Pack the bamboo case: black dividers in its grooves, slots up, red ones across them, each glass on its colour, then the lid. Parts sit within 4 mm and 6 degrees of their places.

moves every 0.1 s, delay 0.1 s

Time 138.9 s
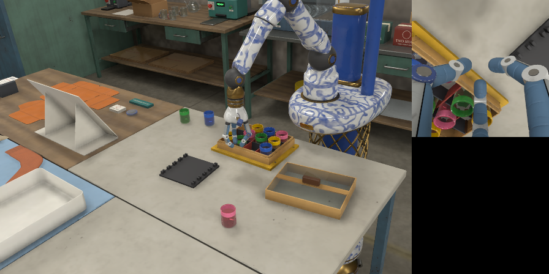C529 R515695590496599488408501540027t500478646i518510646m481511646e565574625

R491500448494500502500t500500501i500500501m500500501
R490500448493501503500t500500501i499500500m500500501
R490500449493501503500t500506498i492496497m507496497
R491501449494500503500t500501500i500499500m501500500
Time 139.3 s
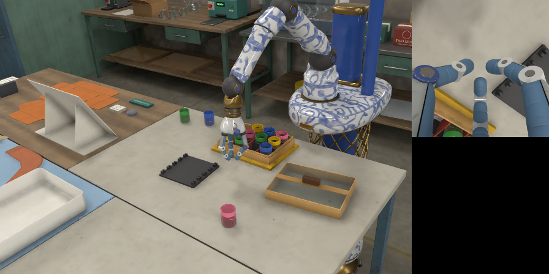C529 R510695567492598480409501540020t500481647i515509646m484509646e563581616

R490501448494500503500i502501501m499501501
R490502449493500503500
R490502449493500503500
R490502449494500503500
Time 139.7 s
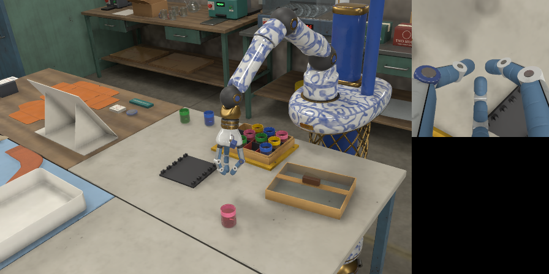C529 R506695547489596473408501540018t500483646i514508646m486509646e562589609

R490504449494500503500
R490507451494500503500
R492507459494501503500
R494506469495500502500
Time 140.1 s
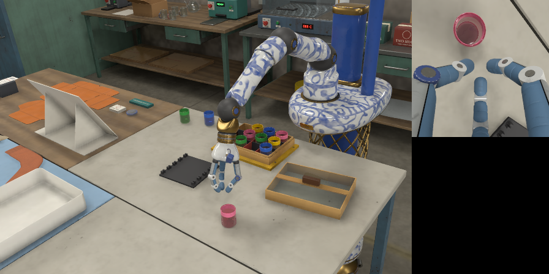C529 R500698522485592465408500540019t500482646i515509646m485509646e560607597

R496504483
hold
hold
hold
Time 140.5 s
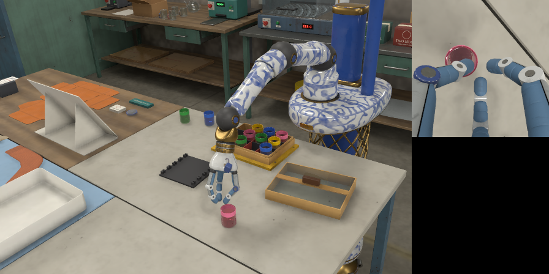C529 R499699515484591462408501540019t500482646i515509646m485509646e559612596

hold
hold
hold
R499500500
hold
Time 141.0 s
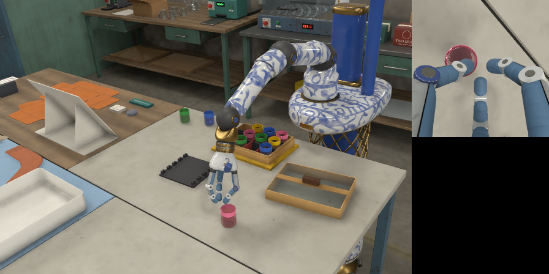C529 R499699515484591462408500540019t500482646i515509646m485509646e559612596

hold
hold
R500503501499501500500
R501507502
R501507502
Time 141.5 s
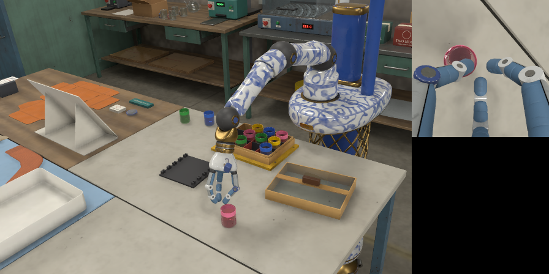C529 R498700516483591462409501541019t500482646i515509646m485509646e559612596

R500507501t500502500i498499500m502498500
R500512500t500505500i496498500m504497500
R500516500
R500514500t500505500i496498500m504498500
